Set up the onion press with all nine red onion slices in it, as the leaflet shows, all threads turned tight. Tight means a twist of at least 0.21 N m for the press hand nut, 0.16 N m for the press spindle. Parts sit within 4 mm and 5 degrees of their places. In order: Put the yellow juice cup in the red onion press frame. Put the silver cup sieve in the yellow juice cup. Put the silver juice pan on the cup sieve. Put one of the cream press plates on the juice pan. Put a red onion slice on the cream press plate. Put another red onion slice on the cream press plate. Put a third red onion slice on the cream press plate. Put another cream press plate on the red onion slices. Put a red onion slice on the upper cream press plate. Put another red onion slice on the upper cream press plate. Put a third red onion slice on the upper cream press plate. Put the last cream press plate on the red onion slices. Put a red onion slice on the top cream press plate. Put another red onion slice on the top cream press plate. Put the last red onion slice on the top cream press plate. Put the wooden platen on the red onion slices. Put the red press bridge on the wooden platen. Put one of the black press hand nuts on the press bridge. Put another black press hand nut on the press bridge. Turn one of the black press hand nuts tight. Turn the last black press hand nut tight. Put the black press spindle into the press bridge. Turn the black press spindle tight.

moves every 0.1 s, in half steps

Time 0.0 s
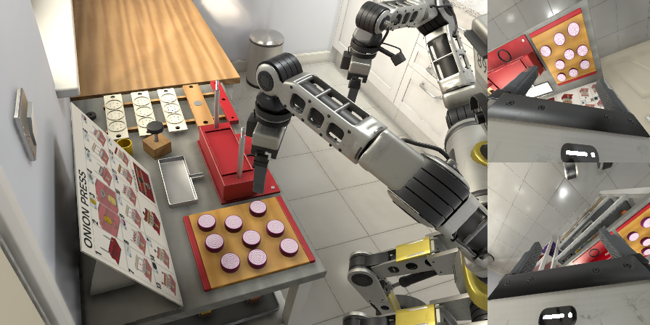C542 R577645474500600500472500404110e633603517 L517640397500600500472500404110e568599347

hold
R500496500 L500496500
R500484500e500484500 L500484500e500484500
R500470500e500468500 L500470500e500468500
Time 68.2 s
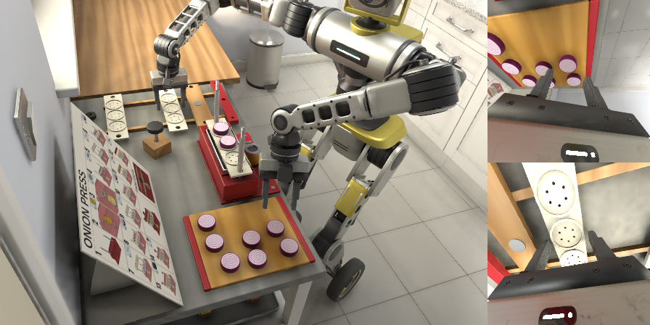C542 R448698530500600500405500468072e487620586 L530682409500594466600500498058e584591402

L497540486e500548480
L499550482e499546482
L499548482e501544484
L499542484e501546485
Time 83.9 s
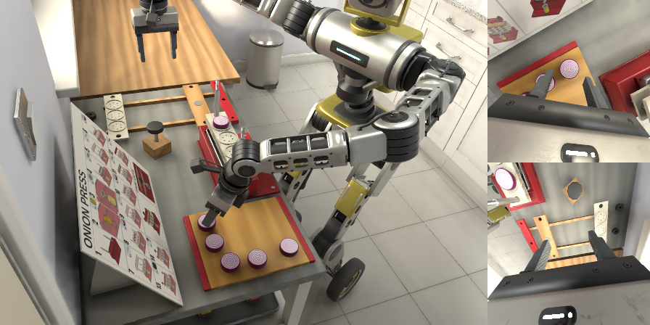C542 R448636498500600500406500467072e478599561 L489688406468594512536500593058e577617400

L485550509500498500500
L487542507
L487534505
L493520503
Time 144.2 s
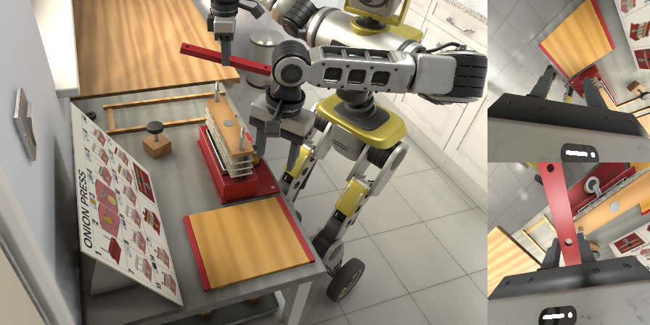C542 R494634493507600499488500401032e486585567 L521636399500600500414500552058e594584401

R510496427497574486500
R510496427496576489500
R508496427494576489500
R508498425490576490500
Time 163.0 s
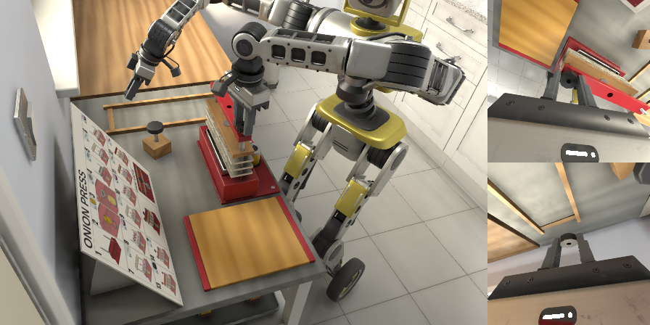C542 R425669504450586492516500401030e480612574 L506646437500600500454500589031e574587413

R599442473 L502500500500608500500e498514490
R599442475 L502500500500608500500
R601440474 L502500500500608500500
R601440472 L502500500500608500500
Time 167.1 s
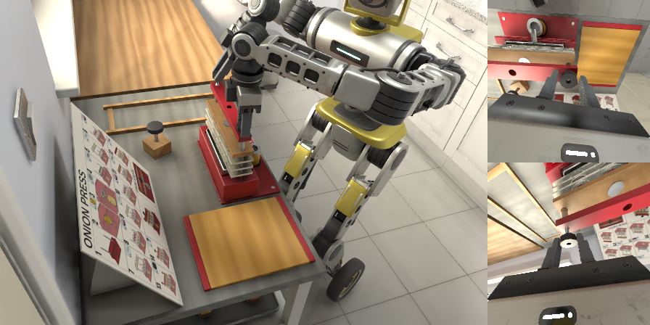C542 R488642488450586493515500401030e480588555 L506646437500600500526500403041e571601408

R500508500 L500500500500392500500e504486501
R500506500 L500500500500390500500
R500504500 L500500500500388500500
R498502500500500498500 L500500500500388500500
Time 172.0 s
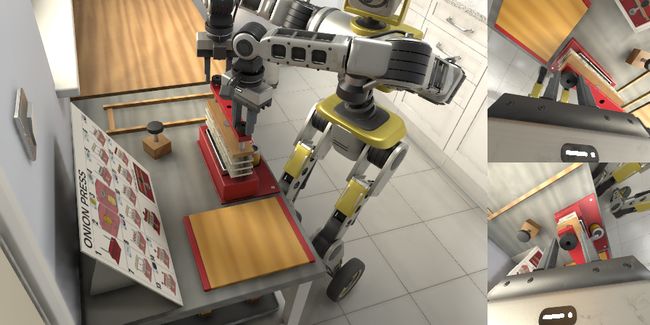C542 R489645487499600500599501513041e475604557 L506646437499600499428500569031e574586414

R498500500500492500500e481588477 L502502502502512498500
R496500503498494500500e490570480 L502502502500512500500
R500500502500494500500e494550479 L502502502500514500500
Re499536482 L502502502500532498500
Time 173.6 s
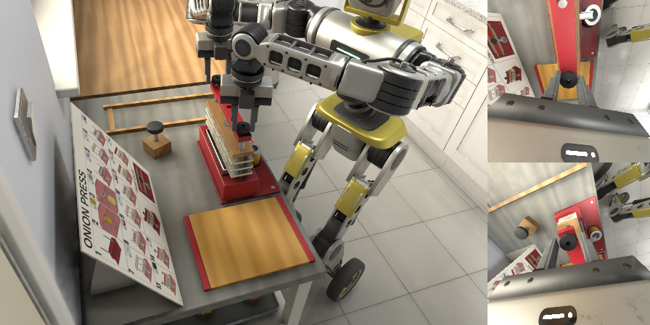C542 R488646488500600500598500519041e473622551 L506646437500600500600500491031e572597409

L502502498500610500500
L502502498500610500500
L502502498500610500500
L500502498500612500500
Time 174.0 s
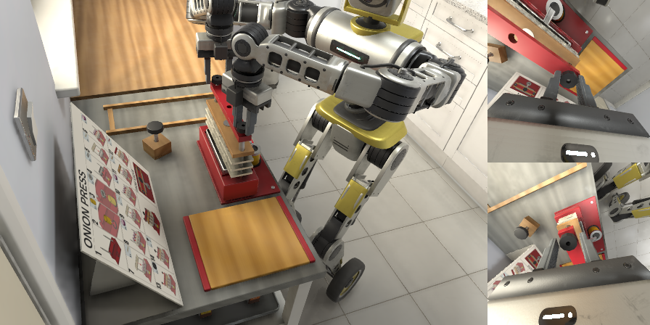C542 R488646488500600500598500519041e473622551 L506646437500600500560500420031e572600408

L500502498500612500500
L500502498500590500500
L500502500500544500500
hold
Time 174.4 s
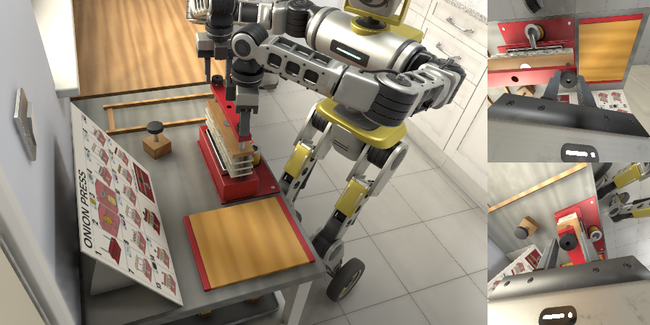C542 R489646488500600500598500519041e473622551 L506646437500600500502500400031e571602408

L500502500500502500500
hold
hold
R500500500500546500484e502472512 L500502500500452500511e500502500
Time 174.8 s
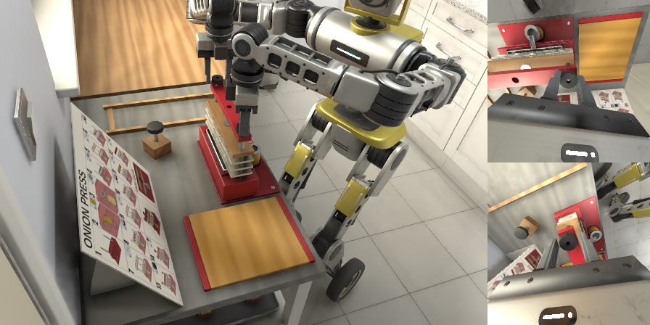C542 R488646488500600500598500519041e473622551 L506646437500600500501500400031e571602408

R500500500500592500500e505442526 L500502500500404500500e506486501
R500500500500608498500e507444527 L500500500500390500500
R502500500500608498500 L500496500500390500500
R502500500500608500500 L500500500500390502500
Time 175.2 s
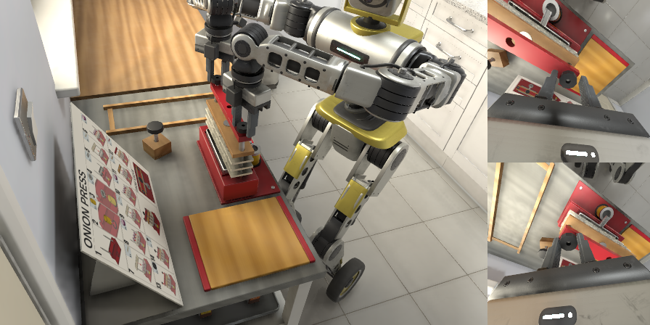C542 R488646488500600500584500446031e474612555 L506646437501600500571500430042e572599409

R502500500500610500500e503486504 L500500500500390500500
R502500500500610498500 L500500500500390500500
R502500500498610500500 L500500500500388500500
R504500499498610500500 L500498500500388500500
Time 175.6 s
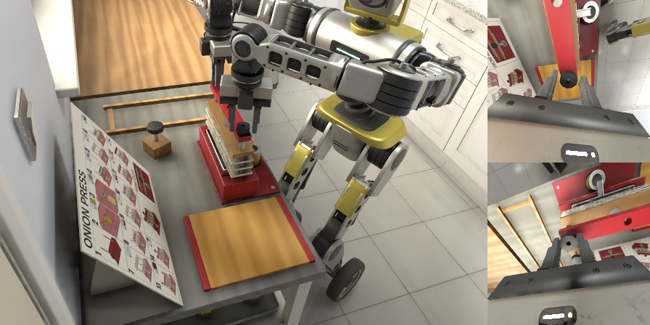C542 R488646488499600500516500401031e474610556 L506646437500600500600500507042e572597409

R504500499500610498500 L500498500500390500500e505480505
R504500499498608498500 L502500500500390500500
R504500499498608500500 L502500502500390500500
R504500499500610500500e503488504 L500500500500390500500
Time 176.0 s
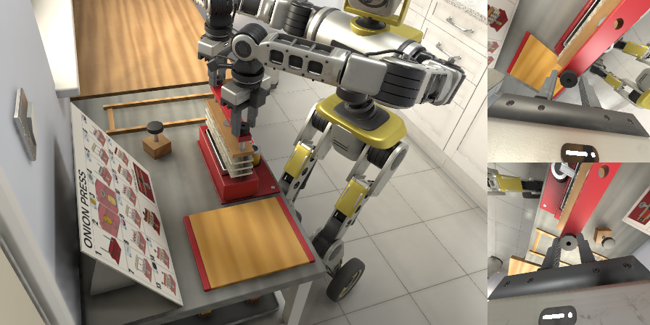C542 R488646488500600500437500422031e474609556 L506646437500600500561499579042e573593410

R504500499498610500500 L500500500500390500500
R502500500498608500500 L502500500500390500500
R502500500500608500500 L500498500498390500500e504474511
R502498498500610500500 L500500500498388500500
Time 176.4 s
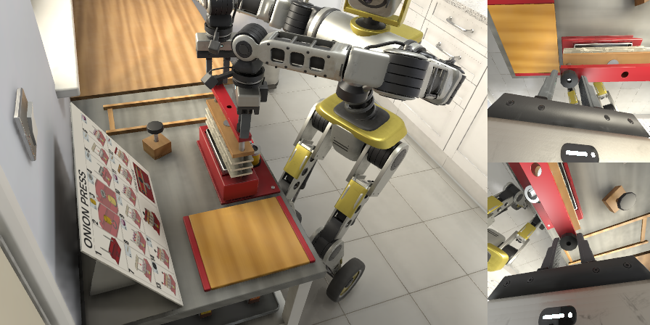C542 R488646488500600501400500494031e475607557 L506646437500600500481500598042e574589412

R502498498498610500500 L500500500500388500500
R502498498500610500500e503488504 L502500500500390500500
R502498498500610500500 L500498500500390500500
R502498500498610500500 L500498500500390500500
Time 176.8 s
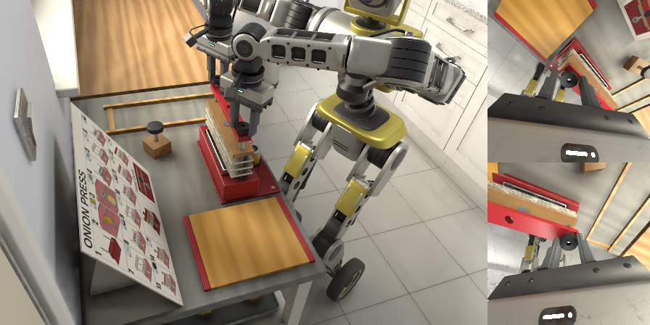C542 R488646488500600500429500571031e475605557 L506646437500600500414500551042e574585414

R502498500500610500500 L500500500500390500500
R502498500500608500500 L502500500500390500500
R502500500500608500500e505486503 L502500500500390500500e504474520
R502500500500610500500 L500500500500390500500
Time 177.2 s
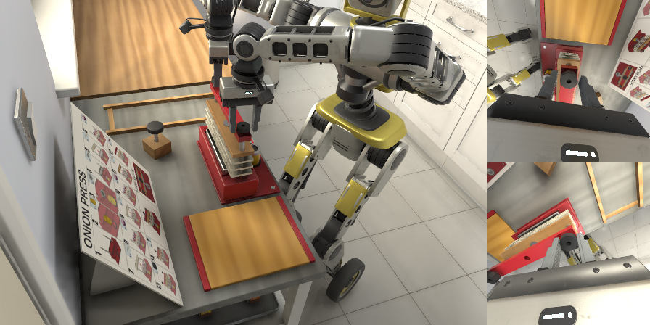C542 R488646488500600500505500600031e476603558 L506646437500600500405500469042e575580418

R502500500500610500500 L500500500500398500500
R502500500500610500500 L500500500500436500500
R502500500500602500500 L500498500500478500500
R502500500500562500500 L500500500
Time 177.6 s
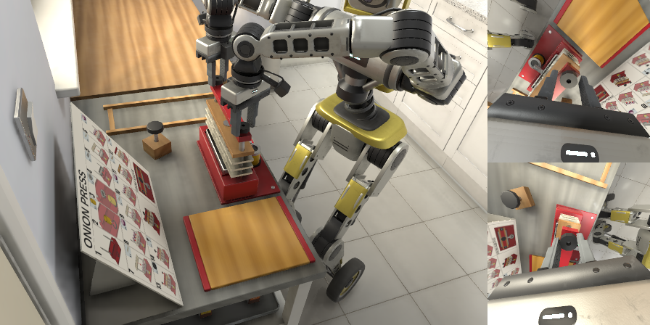C542 R488646488500600500576500565031e476602558 L506646437500600500431500428042e575577421

R502498500500522500500
hold
hold
R502498500500450500510e500498502 L502500500500500500484
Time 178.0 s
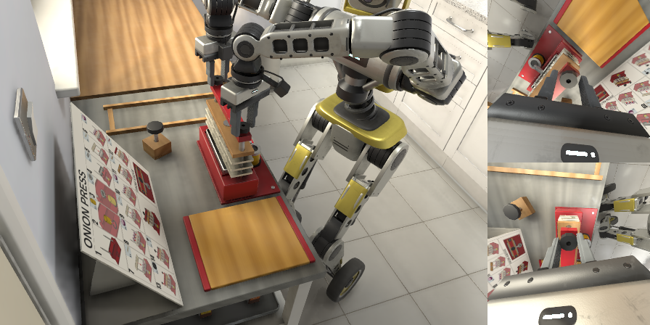C542 R488646488500600500582500557031e476601558 L506646437500600500431500428042e575577421

R502498500500402500500 L502500500500508500500
R502500500500386500500 L500498500500546500500
R500500500500386500500 L500498500500588500500
R498500500500388500500e498506500 L502498500500608500500
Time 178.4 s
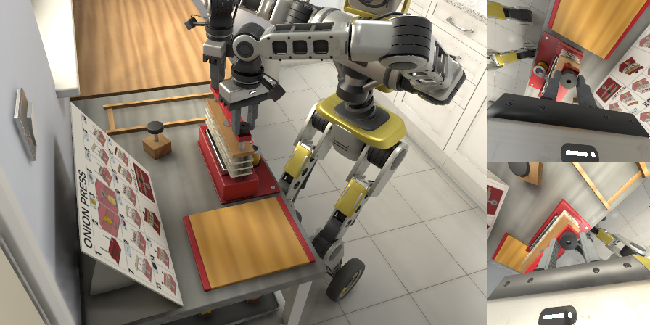C542 R489646487500600500517500599041e476603557 L506646437500600500410500456031e575579419

R498500502500388500500 L502498500500612500500
R500500500500386500500 L502498500500610500500
R502500500500386500500 L502500500500610500500
R502500500500386500500 L502500500500612500500
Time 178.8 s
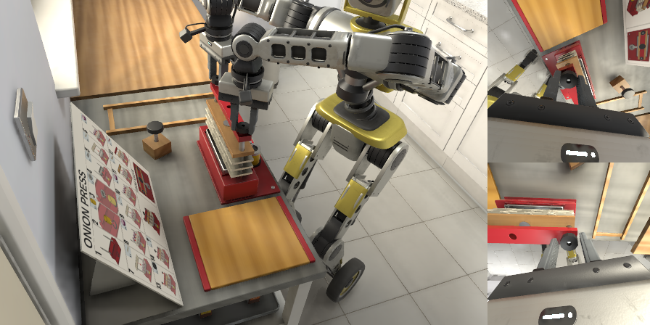C542 R488646488500600500436500577041e475605557 L506646437500600500407500538031e574584415

R500500502500386500500e500504498 L502500500500612500500
R500500500500388500500 L502500500500610500500
R500500500498388500500 L502500500500610500500e500514492
R502500500498386500500 L502500500500610500500
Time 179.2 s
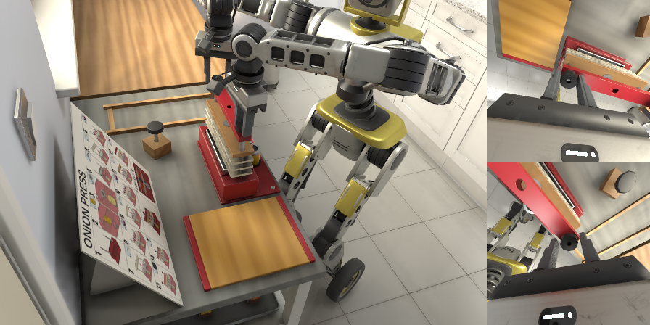C542 R488646488500600500400500501041e475607557 L506646437500600500467500595031e574589412

R500500500500386500500 L502500500500610500500
R500500500500388500500e499502496 L502500500500612500500
R500500500500388500500 L502500500500612500500
R502498500500386500500 L502500500500610500500
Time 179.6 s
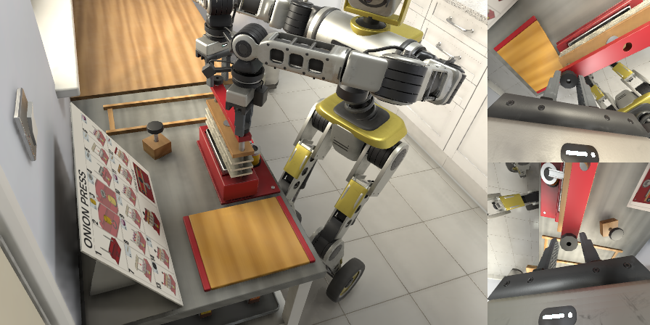C542 R488646488500600500435500424041e474608556 L506646437499600500550500587031e573593410

R502500500500386500500 L502500500500610500500
R500500500500386500500e500504498 L502500500500612498500
R500500500500388502500 L502500500500612498500
R500498500500388500500 L502500500500610500500
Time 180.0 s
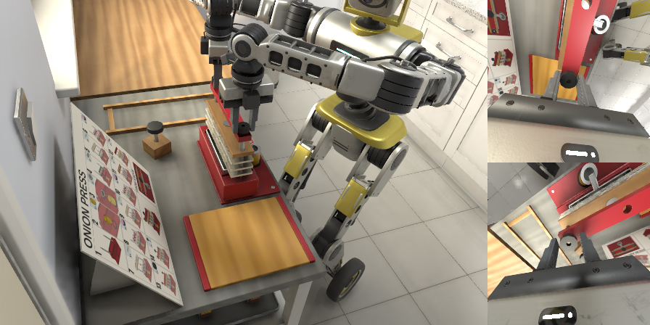C542 R488646488500600500516500401041e474610556 L506646437500600500598500520031e572597409

R500500500500386500500 L502500500500610500500e499508496
R500500500500386500500 L502500500500610500500
R502500500500386500500 L502500500500612500500
R502500500500388500500e500504498 L502500500500612500500
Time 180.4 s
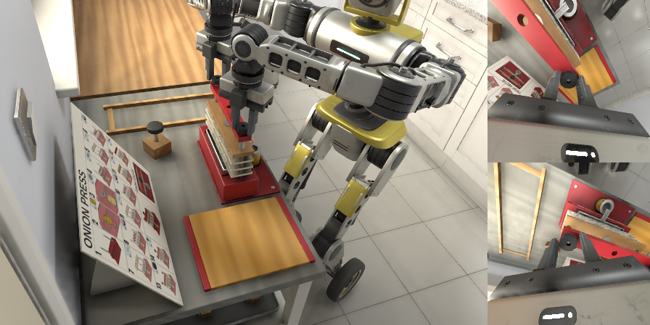C542 R488646488500600500586500448041e474612555 L506646437500600500580500440031e572599408

R500500500500396500500 L502500500500610500500
R500500500500434500500 L502500500500610500500
L502500500500604500500
L502500500500564500500
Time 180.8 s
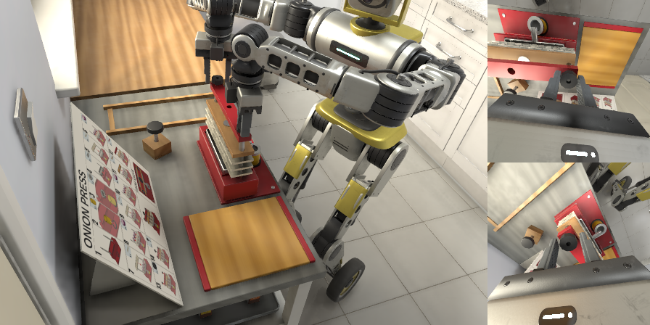C542 R488646488500600500600500496041e474613555 L506646437500600500510500401031e571602408

L502500500500522500500
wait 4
R502498500
hold
hold
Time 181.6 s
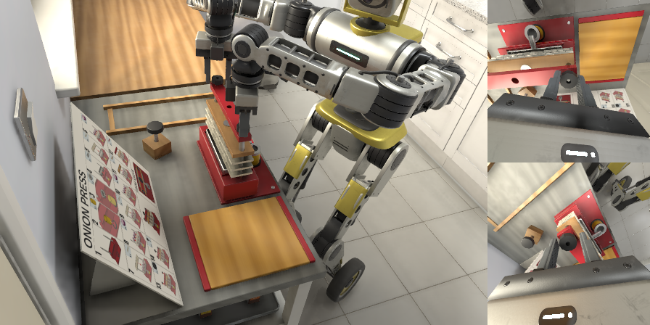C542 R489646488500600500600500496041e474613555 L506646437500600500500500400031e571603408

hold
R500500500500500500485 L502500500500452500510
R500500500500508500500 L502500500500404500500e502484502
R500500500500548500500 L500500500500388500500
